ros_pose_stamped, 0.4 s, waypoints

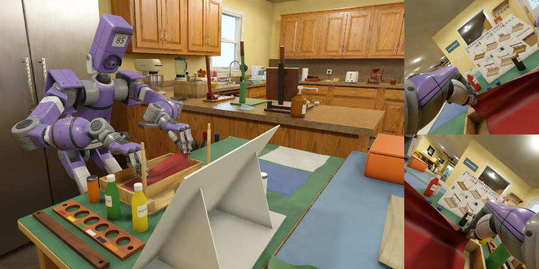R 722 -266 82, 50 1 -87, 87 1 50, 0, tips 14 40 126, 25 49 125, 6 49 127, -10 43 56. L 716 -55 105, 50 1 -87, -87 -1 -50, 0, tips 15 -40 126, 25 -48 125, 8 -49 127, -10 -43 56. Base. Camera 1352 -762 424, -60 76 -26, 78 62 1
right_pose: {position: {x: 0.7221, y: -0.2658, z: 0.0820}, orientation: {x: 0.678, y: 0.688, z: 0.183, w: 0.180}}
right_gripper: {position: 0.0000}
right_thumb: {thumb_x: 0.0140, thumb_y: 0.0396, thumb_z: 0.1259}
right_index: {index_x: 0.0246, index_y: 0.0492, index_z: 0.1253}
right_middle: {middle_x: 0.0062, middle_y: 0.0491, middle_z: 0.1268}
right_ring: {ring_x: -0.0101, ring_y: 0.0430, ring_z: 0.0557}
left_pose: {position: {x: 0.7157, y: -0.0545, z: 0.1045}, orientation: {x: -0.688, y: 0.679, z: -0.179, w: 0.184}}
left_gripper: {position: 0.0000}
left_thumb: {thumb_x: 0.0146, thumb_y: -0.0398, thumb_z: 0.1259}
left_index: {index_x: 0.0249, index_y: -0.0482, index_z: 0.1251}
left_middle: {middle_x: 0.0076, middle_y: -0.0488, middle_z: 0.1268}
left_ring: {ring_x: -0.0100, ring_y: -0.0434, ring_z: 0.0556}
base: {forward: 0.0000, left: 0.0000, turn_left: 0.000}

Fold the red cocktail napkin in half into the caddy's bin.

right_pose: {position: {x: 0.7092, y: -0.2655, z: 0.0761}, orientation: {x: 0.680, y: 0.690, z: 0.178, w: 0.174}}
right_thumb: {thumb_x: 0.0160, thumb_y: 0.0575, thumb_z: 0.1201}
right_index: {index_x: 0.0218, index_y: 0.0413, index_z: 0.1223}
right_middle: {middle_x: 0.0059, middle_y: 0.0411, middle_z: 0.1225}
right_ring: {ring_x: -0.0101, ring_y: 0.0422, ring_z: 0.0563}
left_pose: {position: {x: 0.6983, y: -0.0532, z: 0.0996}, orientation: {x: -0.688, y: 0.679, z: -0.179, w: 0.184}}
left_thumb: {thumb_x: 0.0161, thumb_y: -0.0556, thumb_z: 0.1204}
left_index: {index_x: 0.0221, index_y: -0.0416, index_z: 0.1224}
left_middle: {middle_x: 0.0056, middle_y: -0.0411, middle_z: 0.1222}
left_ring: {ring_x: -0.0100, ring_y: -0.0428, ring_z: 0.0557}
